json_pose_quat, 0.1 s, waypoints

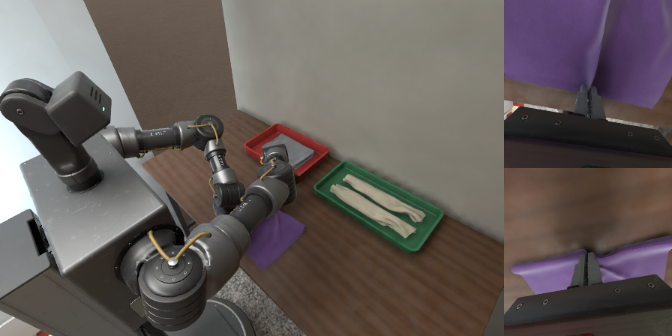R 576 -4 845, 0 0 -100, 1 -100 0, 4. L 354 -5 845, 13 0 -99, 0 -100 0, 4. Base. Camera 66 -509 1755, 45 57 -68, 73 -68 -9
{"right": {"position": [0.576, -0.004, 0.845], "rotation": [0.002, -1.000, -0.003, 0.001], "gripper": 0.004}, "left": {"position": [0.354, -0.005, 0.845], "rotation": [0.002, 0.998, -0.001, 0.063], "gripper": 0.004}, "base": [0.000, 0.000, 0.000]}

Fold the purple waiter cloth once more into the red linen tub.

{"right": {"position": [0.577, -0.004, 0.861], "rotation": [0.004, -1.000, -0.004, 0.000], "gripper": 0.006}, "left": {"position": [0.354, -0.005, 0.862], "rotation": [0.000, 0.998, -0.002, 0.064], "gripper": 0.000}, "base": [0.001, 0.000, 0.000]}
